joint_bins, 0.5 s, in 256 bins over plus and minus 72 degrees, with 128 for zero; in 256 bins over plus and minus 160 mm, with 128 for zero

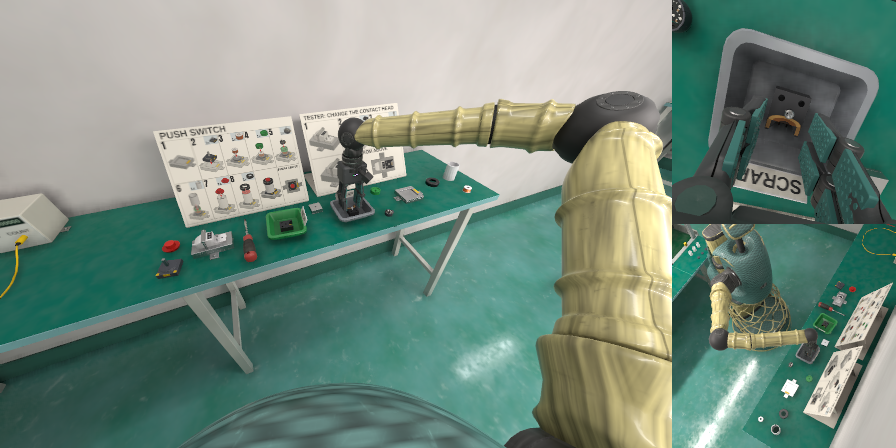R joints 116 35 64 98 -70 -78 41, 767 -126 41, 0 -1 -100, -26 96 0, 44. Torso joints 440. Head -6 41. Camera 134 -9 496, 75 -8 -66, -10 -99 0

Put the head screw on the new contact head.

128 128 128 128 128 128 128 8 128 128 128
